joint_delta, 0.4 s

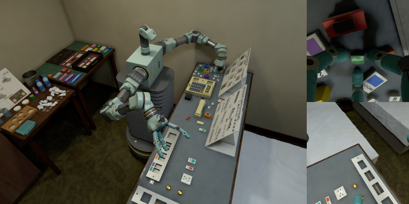R joints 151 83 -111 89 -143 91 -58, 484 -683 437, 76 -43 -49, -64 -63 -44, 142, tips 0 -82 147, 71 41 147, -71 41 147. L joints 88 62 -99 79 -117 94 -6, 511 475 15, 0 0 -100, 100 9 0, 32, tips 0 24 147, 21 -12 146, -21 -12 146. Torso joints 295. Base. Camera 641 -1115 1182, -33 62 -71, 91 41 -6

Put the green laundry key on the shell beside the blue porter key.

Rt500500500m500500500 L499500500499501499500482t500492499i494504499m506504499 B500500500
